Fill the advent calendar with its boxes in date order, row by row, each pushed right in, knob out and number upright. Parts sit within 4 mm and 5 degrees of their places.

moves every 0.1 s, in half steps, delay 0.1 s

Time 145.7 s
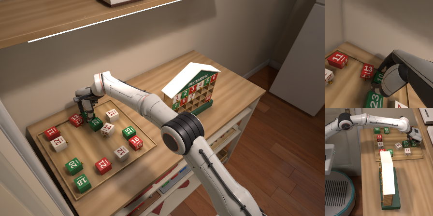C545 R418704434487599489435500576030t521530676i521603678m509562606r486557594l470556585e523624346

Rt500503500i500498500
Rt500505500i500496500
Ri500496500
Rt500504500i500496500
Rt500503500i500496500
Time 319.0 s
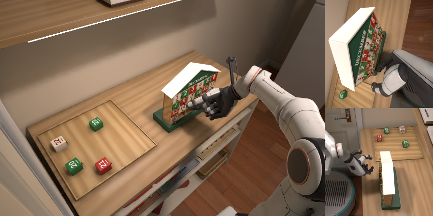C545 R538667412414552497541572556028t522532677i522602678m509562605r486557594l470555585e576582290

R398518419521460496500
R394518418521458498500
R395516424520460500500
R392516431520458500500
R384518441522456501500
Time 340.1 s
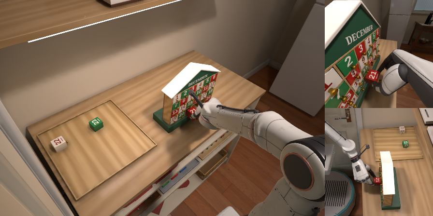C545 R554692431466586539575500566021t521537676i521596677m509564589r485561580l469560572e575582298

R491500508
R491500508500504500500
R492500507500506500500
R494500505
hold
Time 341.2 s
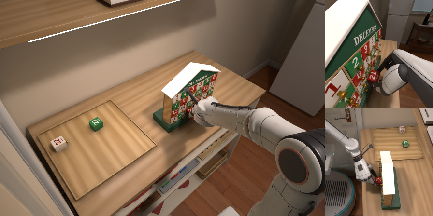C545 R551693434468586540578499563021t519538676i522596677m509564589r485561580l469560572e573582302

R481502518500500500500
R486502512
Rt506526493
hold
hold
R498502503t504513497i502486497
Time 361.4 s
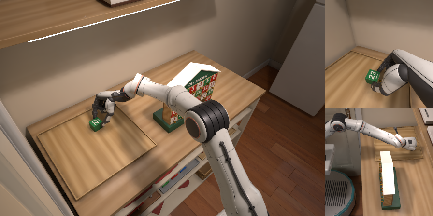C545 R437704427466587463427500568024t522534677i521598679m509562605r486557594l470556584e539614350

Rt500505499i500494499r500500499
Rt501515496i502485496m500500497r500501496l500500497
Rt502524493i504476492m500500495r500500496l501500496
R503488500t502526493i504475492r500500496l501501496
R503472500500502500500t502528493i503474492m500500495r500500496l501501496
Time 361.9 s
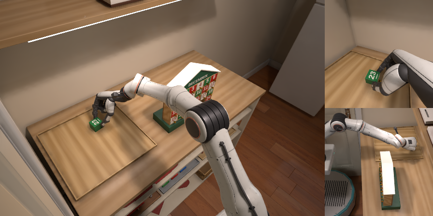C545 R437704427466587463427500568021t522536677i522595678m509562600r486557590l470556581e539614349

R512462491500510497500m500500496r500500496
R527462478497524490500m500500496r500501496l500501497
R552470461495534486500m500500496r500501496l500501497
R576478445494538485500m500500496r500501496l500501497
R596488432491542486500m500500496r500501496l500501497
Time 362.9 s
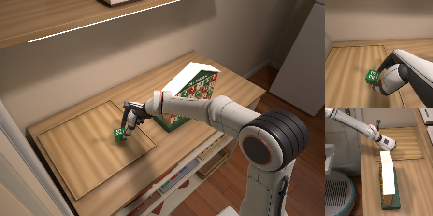C545 R476695400459588477480516597021t521536677i521595678m509564589r486560580l469559573e565584308

R626500442498534493500
R631500455502532494500
R634500478503532492500
R632500504503534490500
R630500527503534490500
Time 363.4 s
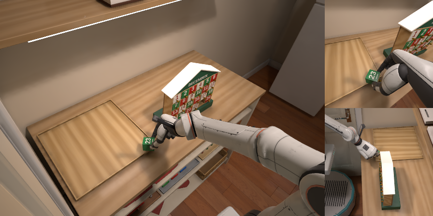C545 R510695391457590493512514598021t521536677i521595678m509564589r486561579l469559572e581582284

R629500544504536488500
R621498555504536488500
R619494564507536488500
R616492572509536492500
R610490580510534493500
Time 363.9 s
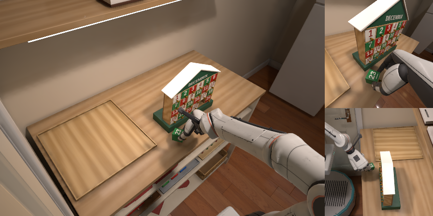C545 R542694407463592511544507590021t521536677i521595678m509564589r486561579l469559572e579582281

R604492588511534496500
R598490593511532498500
R591492595513530500500
R584492598513530502500
R569494592514526505500
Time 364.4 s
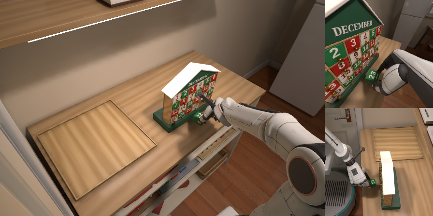C545 R567693432467590528567501575021t521536677i521595678m509564589r486561579l469559572e576582298

R549494579512520507500
R530494563510516507500
R512494541508512506500
R500494523
R498496509504504501500
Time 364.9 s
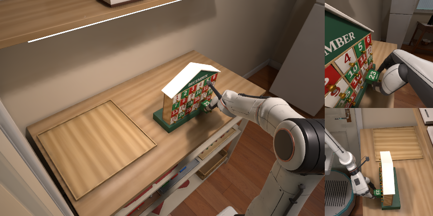C545 R574693446465586538575501566021t521536677i521595678m509564589r486561579l469559572e576583310

hold
hold
hold
R500496503497502498500
R498494503496502495500
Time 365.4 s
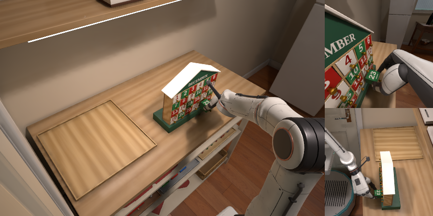C545 R574692447466586539576500565021t521536677i521595678m509564589r486561579l469559572e575584310

R492496507
R491498508
R490500510500504500500
R491500508500506500500
R494500505
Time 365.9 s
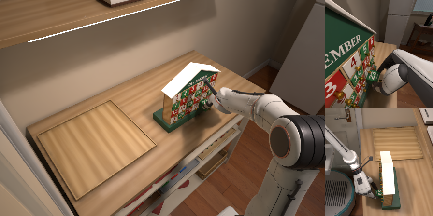C545 R572692449469587539577499563021t519536676i521595678m509564589r486561579l469559572e575584312

hold
hold
R490502510500502500500t506530492i505471491
R484504515t506531491
R479504522502502501500
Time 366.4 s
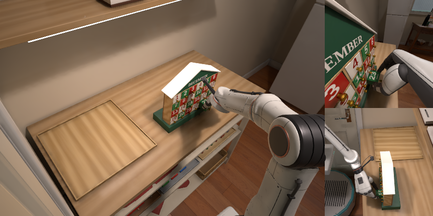C545 R571692450470587539578500562021t518537676i521595678m509564589r486561579l469559572e574584313

R478504523
R482504517500500500500
R489504512
hold
Rt509530491
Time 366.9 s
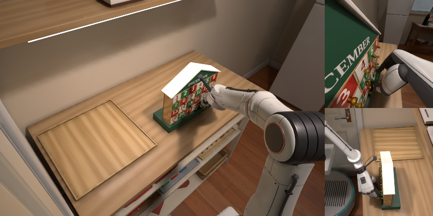C545 R569692453470587539579500561021t518537676i521595678m509564589r486561579l469559572e574585316

Rt506523494i503477493
R499502502t502508499i501492499
R503500500t499500500i500501500
R505500496t499499500i500501500
R506500495t499499500i500502500
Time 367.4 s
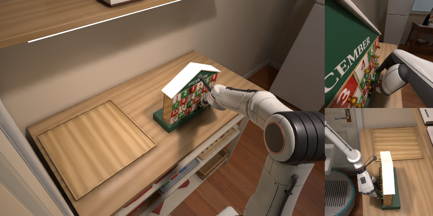C545 R569692452469587539579500562024t518534677i521597678m509564589r486561579l469559572e574585315

R512500487499496504500t499499500i500502500
R518500483501492508500t500496500i500504500m500499503r500499502l500499502
R519502484502488511500t502497500m500499508r500500505
R519502492502488511500t503498500m500499508r500498505l501497507
R514498498501490508500m499500509r500497509l501499504
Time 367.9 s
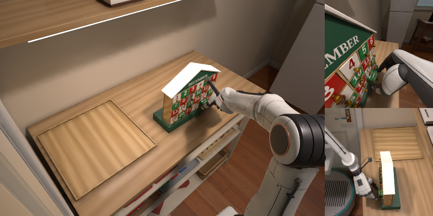C545 R573693450460584537574505567030t519531677i521601678m509563596r486560584l469557576e576584313

R509498502502492507500m499500503l502497505
R505498504501494506500t501500500m500500503r500501505l501498504
R506500502499494504500m500500503r500500503l501498504
R504498501501494506500r500500503
R504498501502496504500m500500503l500501502
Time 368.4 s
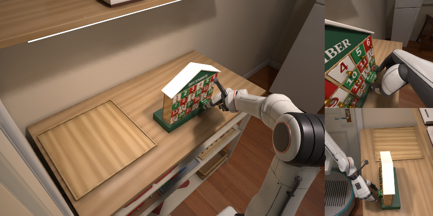C545 R574693450454581535569508572030t521531677i521602678m509562602r486558593l470554583e577584314

R504500501500496503500i500499500m500500503r500499501
R504500501501496506500l500501501
R506500502501494506500
R506500502501492506500m500500501
R508500506501490508500
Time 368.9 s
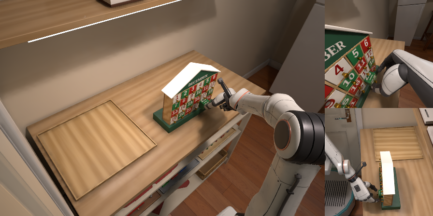C545 R575693451449579533565511575029t521531677i521602678m509562605r486557594l470555584e579585315

R510498507503488510500
R516500509504484515500
R522502514503476522500
R527504520505472526500
R527504520505472526500
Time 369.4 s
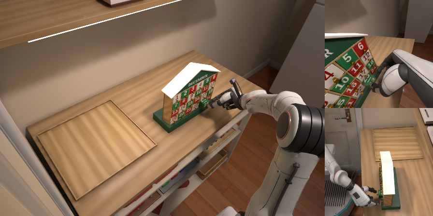C545 R579693454432569524549518586029t521531677i521602678m509562605r486557594l470555584e586589325

R520506517503476522500
R506510515502486514500
R496510512502494507500
hold
hold
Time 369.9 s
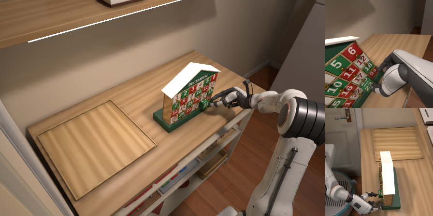C545 R580695458422560517535521591029t521531677i521602678m509562605r486557594l470555584e592594335

R500498497
hold
hold
hold
R497498498
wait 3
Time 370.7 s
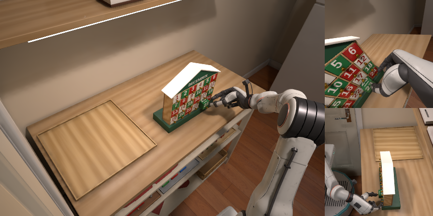C545 R580695458422560517536521591029t521531677i521602678m509562605r486557594l470555584e592594335

R497504500500500503500
R496508505499502504500
R498512506491502506500
R501510506484500508500
R502514504483500510500i500502500
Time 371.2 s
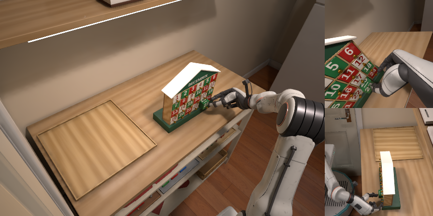C545 R580697459419557514535528589028t521531677i521600678m509562605r486557594l470555584e593596338

R500516503485504506500
R491512506483520500500
R481510508481536496500i498506501
R478508509483544492500t501501500i498509501
R478510509484542491500t506503500i497512501
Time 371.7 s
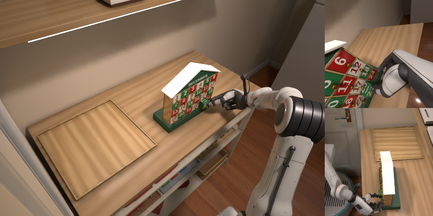C545 R580698461422558524553540575028t514528676i523593676m509562605r486557594l470555584e589594335

R481508508487536490500t510505500i497515502
R481508508489530492500t512505501i496518503
R482508507490528493500t514506500i496520503
R482510507492526494500t515506500i496521503
R484510508494520495500t517507500i496523503
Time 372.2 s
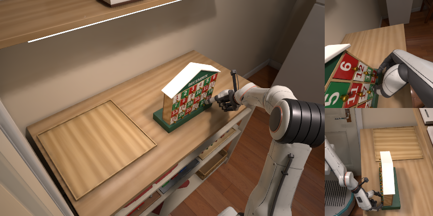C545 R578698462435566538573541555026t514530676i522593676m509562605r486557594l470555584e582590330

R487512510495514496500t517505500i496524503
R490514510497510500500t519504501i496525503
R491514508500502500500t521504501i496525503
R492512504504494501500t523504501i496526502
R494510498507490500500t524503501i496527502
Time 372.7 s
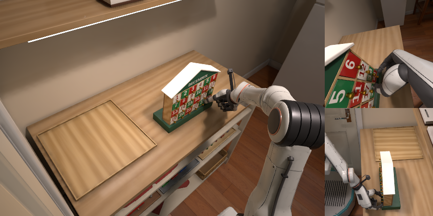C545 R577697462436567539574538556023t516535676i522597678m509562605r486557594l470555584e581590328

R495508494510488500500t523501500i497527501
R496506492510486500500t520498500i496526501
R501498488512488497500t517496500
R506490482516492492500t512494500
R509488482514496491500t507494500i497511499
